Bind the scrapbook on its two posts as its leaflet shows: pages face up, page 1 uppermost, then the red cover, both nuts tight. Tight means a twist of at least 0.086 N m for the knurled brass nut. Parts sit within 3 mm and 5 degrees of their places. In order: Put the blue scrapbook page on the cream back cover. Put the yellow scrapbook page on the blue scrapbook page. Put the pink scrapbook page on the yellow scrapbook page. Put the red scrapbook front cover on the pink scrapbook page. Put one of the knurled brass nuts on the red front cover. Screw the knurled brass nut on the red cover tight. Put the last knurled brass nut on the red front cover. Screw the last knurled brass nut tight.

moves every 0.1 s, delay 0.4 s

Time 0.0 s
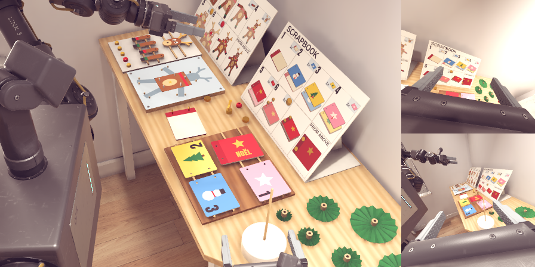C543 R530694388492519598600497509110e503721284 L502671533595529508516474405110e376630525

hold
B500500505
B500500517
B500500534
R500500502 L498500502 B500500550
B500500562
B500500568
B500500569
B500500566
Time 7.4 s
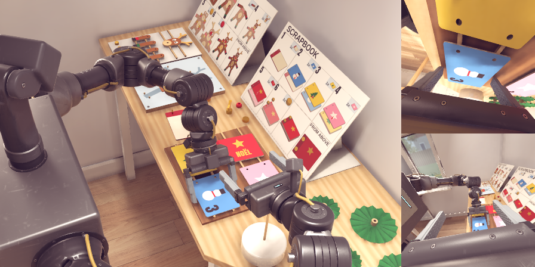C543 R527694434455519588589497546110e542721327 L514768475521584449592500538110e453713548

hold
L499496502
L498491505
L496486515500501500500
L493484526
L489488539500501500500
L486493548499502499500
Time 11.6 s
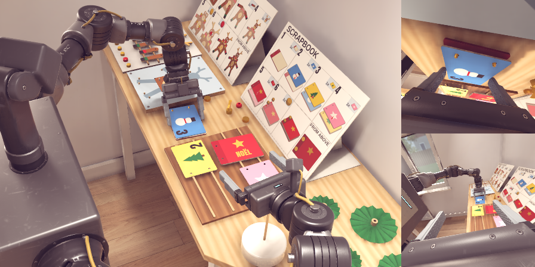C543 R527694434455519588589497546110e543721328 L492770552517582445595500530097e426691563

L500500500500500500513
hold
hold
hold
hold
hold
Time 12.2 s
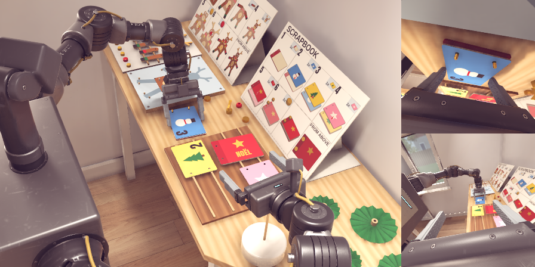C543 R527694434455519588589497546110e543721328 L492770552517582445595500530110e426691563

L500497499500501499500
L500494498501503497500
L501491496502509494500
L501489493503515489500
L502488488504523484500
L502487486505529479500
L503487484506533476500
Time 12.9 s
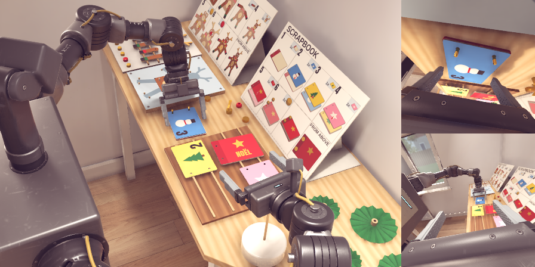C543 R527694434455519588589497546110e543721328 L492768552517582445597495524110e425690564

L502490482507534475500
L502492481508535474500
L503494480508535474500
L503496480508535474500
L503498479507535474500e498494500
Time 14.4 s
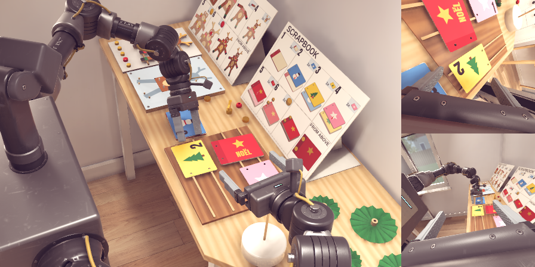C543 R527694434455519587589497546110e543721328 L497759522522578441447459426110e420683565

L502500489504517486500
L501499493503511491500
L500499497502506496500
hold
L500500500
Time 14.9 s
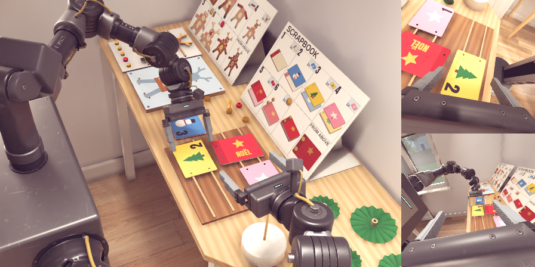C543 R527694434455519588589497546110e543721328 L498759513523577440409496459110e422681564

hold
L500501499
L501506497
L502512495
L503517494499499500500
L503519494
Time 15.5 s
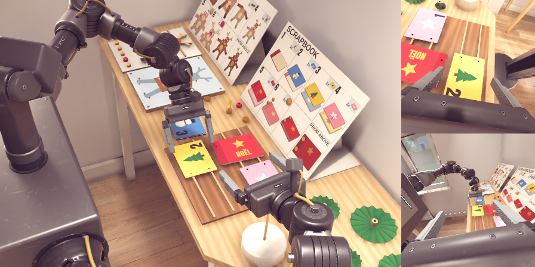C543 R527694434455519588589497546110e543721328 L498759512523577440407500464110e423681564

L502515497
L500509499
hold
L500501500
L500500500
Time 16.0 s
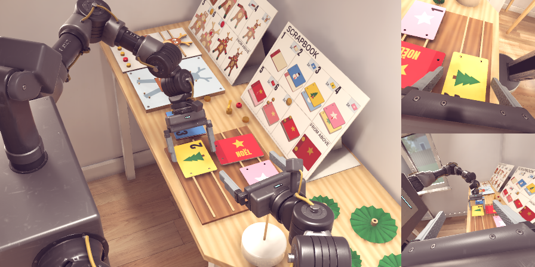C543 R527694434455519588589497546110e543721328 L499767510523576440407500464110e426685563

L500500500500500500485
hold
hold
hold
hold
hold
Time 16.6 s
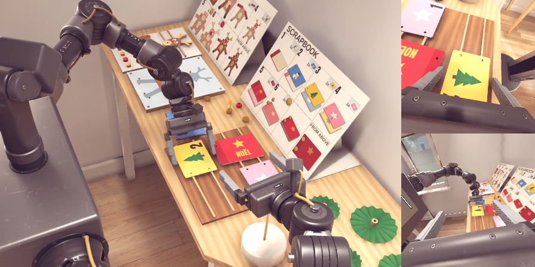C543 R527694434455519588589497546110e543721328 L499768510523576440407500463097e426686563

L500497500500499500500
L500494501500497500500
L501492504500490500500
L502490507500482500500
L502489512500473500500
L503490516500465500500e467501506
L503492519499460500500e470501504
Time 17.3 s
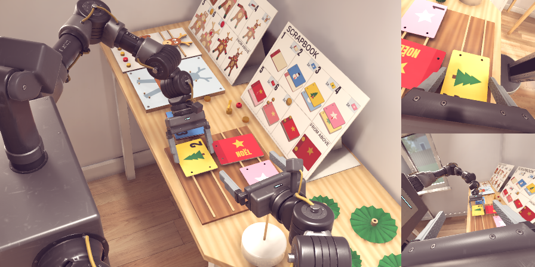C543 R528694434455519588589497546110e543721328 L500766510527576442410500457097e424686564

L503494520499457500500e479503502
L502496522500456500500e490502501
L501497523500455500500e504498500
L499499524500456500500e518493498
L498501523500457501500e535487494
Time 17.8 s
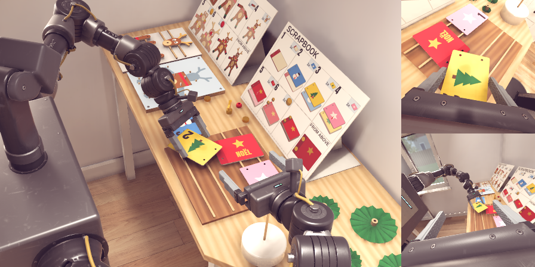C543 R527694434455519587589497546110e543721328 L501761520559576474461499408097e409687566

L498501521500460501500e551481490
L498500519500464501500e562473483
L497500518500466501500
L496500518500465501500
L496500518501465502500e569471461
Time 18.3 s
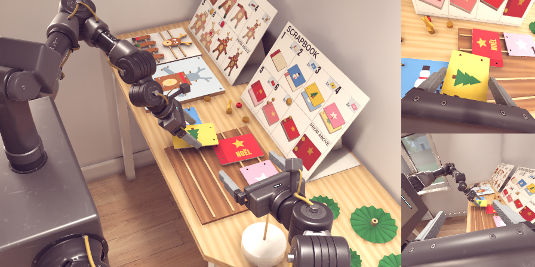C543 R527693434455519588589497546110e543721328 L500761532560577521536497407097e421682565

L495500519501462503500e566468453
L493501519501458503500e560470448
L491502517501455502500e550478451
L491503515500454502500e538489460
L492503512500458502500e526500473
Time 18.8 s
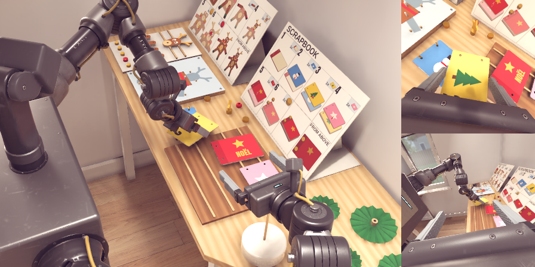C543 R527694434455519588589497546110e543721328 L498761540538578549581497442097e453667548

L493503509499464503500
L494503505499473502500
L496502503500482501500e508503492
L498501501500491501500e506500493
L500499500
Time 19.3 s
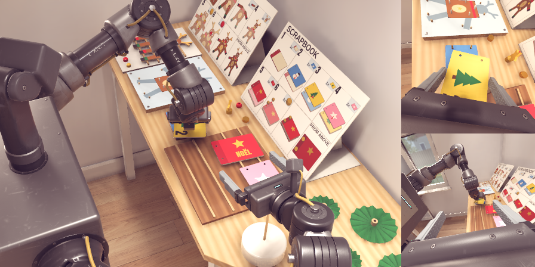C543 R527694434455519588589497546110e543721328 L494763547492579561599499514097e471663531

hold
hold
L499500504
L497501509501500500500
L495501515
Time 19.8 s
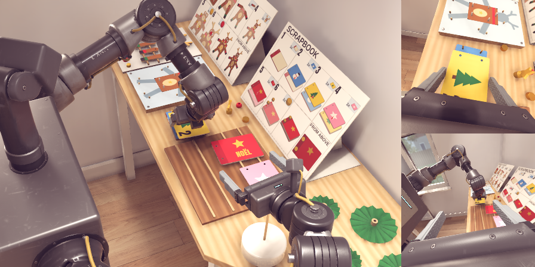C543 R527694434455519588589497546110e543721328 L493764548481579558595501530097e473664529

L494502518
L495501516500500499500
L497501511501500499500
L498502506
L499504502
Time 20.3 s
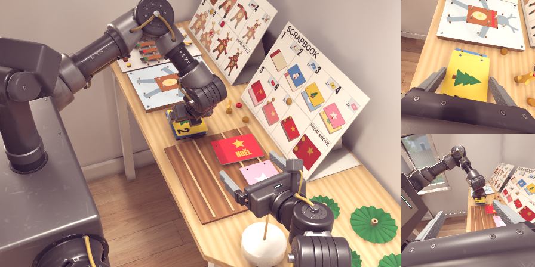C543 R527694434455519588589497546110e543721328 L491764554481579559595500531097e470665532

L500507500
L501509499
L500507499
L499504499
L499502500
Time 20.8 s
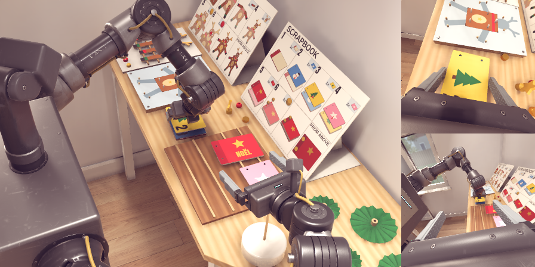C543 R527694434455519588589497546110e543721328 L491766557481578559595499531097e469667534

L499502501
L500503501
L501504500
hold
hold
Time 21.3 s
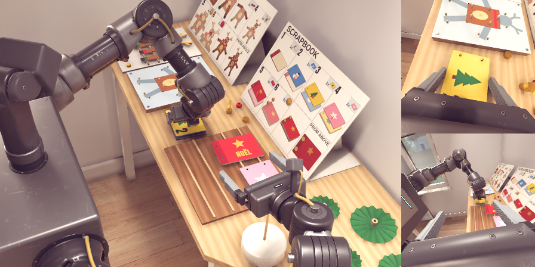C543 R527694434455519588589497546110e543721328 L491769557481578559595499531097e470669534

hold
hold
L500500500500500500513
hold
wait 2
L500498499499500500500
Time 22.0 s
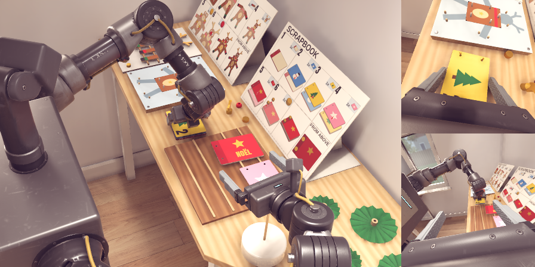C543 R527694434455519588589497546110e543721328 L491770557481578559595499531097e470669534

L501495498498500499500
L506491493496500498500
L513486485492500497500e493483501
L522484476486499495500e490481503
L530486467480499492500e488484506
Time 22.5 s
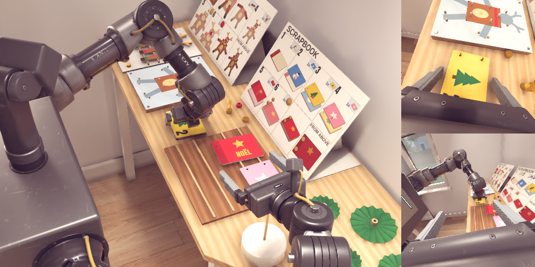C543 R527694434455519588589497546110e543721328 L491768556482580558595499531110e470669535

L536490460477499491500
L539495456476499491500
L541498453474499490500e495513510
L542499453474499490500e497519510
L543499453474499490500
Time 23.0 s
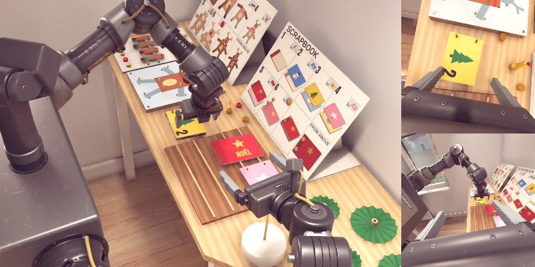C543 R527694434455519588589497546110e543721328 L504762542491594534595498532110e465661536

L542499453474499491500
L542498452474498491500
L542497453474498491500
L539497456475499492500
L535497461478499492500
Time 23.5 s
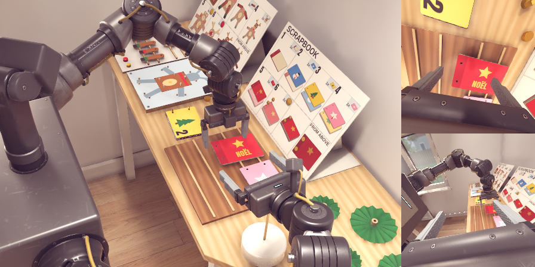C543 R527694434455519588589497546110e543721328 L528761515509598484594498535110e465670540

L528497470483499494500
L519498479488499496500
L511499487493500497500
hold
hold
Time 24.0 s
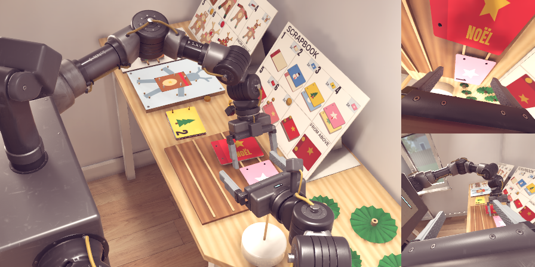C543 R527694434455519588589497546110e543721328 L545759496520585451593500538110e470683538

hold
hold
L501506496
L503512492499499500500
L504518490
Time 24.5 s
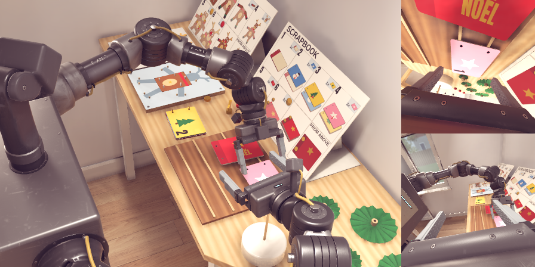C543 R527694434455519588589497546110e543721328 L548759493522581446593500537110e470686537

L504520491e506511494
L503516494e506507495
L501508498
L500503500
hold
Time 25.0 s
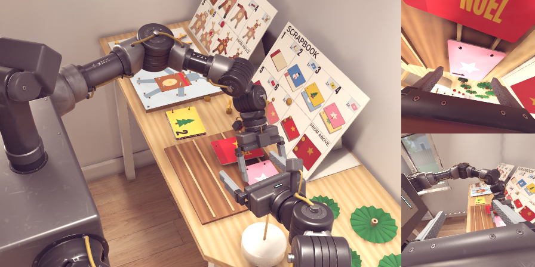C543 R527694434455519588589497546110e543721328 L550766489522581445592500538110e472690535

hold
L499500500500500500485
hold
hold
hold
